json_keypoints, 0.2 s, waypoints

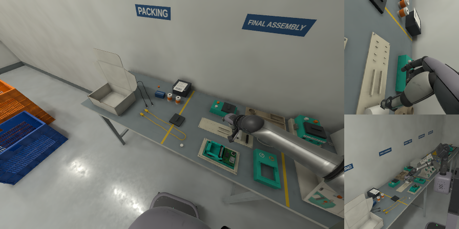R 547 -164 107, 22 -26 -94, 78 63 0, 48, tips 13 -2 105, 13 81 105, 5 36 62, -8 34 56. Base. Camera 124 21 622, 61 19 -77, 30 -95 0
{"arm": {"points": [521.2, -132.4, 219.8, 520.6, -185.0, 106.8, 573.4, -142.7, 107.1], "thumb": [12.9, -1.9, 104.5], "index": [12.9, 80.6, 105.3], "middle": [5.4, 36.2, 61.9], "ring": [-8.5, 33.7, 55.5]}, "base": [0.0, 0.0, 0.000]}

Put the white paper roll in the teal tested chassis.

{"arm": {"points": [543.5, -158.5, 216.1, 525.0, -207.6, 103.0, 588.9, -186.0, 103.3], "thumb": [12.9, -1.8, 104.6], "index": [13.0, 80.2, 105.2], "middle": [5.4, 36.2, 62.0], "ring": [-8.5, 33.7, 55.6]}, "base": [0.0, -0.2, 0.000]}
